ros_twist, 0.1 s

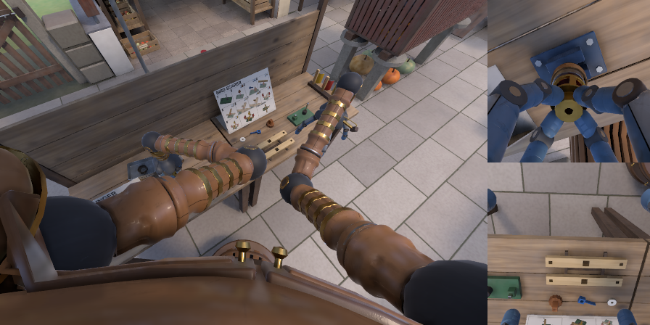R 718 -269 331, 0 0 -100, 0 100 0, 195, tips 0 -110 179, 109 0 179, 0 109 179, -109 0 179. L 476 432 167, -1 0 -100, 91 -42 -1, 23, tips 0 21 178, 21 0 178, 0 -22 178, -22 0 178. Base. Camera 105 11 1057, 48 8 -87, 16 -99 0

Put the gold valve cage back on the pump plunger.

right_twist: {linear: {x: 0.000, y: 0.000, z: 0.000}, angular: {x: 0.00, y: 0.00, z: 0.00}}
right_gripper: {position: 0.195}
right_thumb: {thumb_x: 0.000, thumb_y: 0.000, thumb_z: 0.000}
right_index: {index_x: 0.000, index_y: 0.000, index_z: 0.000}
right_middle: {middle_x: 0.000, middle_y: 0.000, middle_z: 0.000}
right_ring: {ring_x: 0.000, ring_y: 0.000, ring_z: 0.000}
left_twist: {linear: {x: 0.000, y: 0.000, z: 0.000}, angular: {x: 0.00, y: -0.01, z: -2.09}}
left_gripper: {position: 0.009}
left_thumb: {thumb_x: 0.000, thumb_y: 0.000, thumb_z: 0.000}
left_index: {index_x: 0.000, index_y: 0.000, index_z: 0.000}
left_middle: {middle_x: 0.000, middle_y: 0.000, middle_z: 0.000}
left_ring: {ring_x: 0.000, ring_y: 0.000, ring_z: 0.000}
cmd_vel: {linear: {x: 0.000, y: 0.000}, angular: {z: 0.00}}
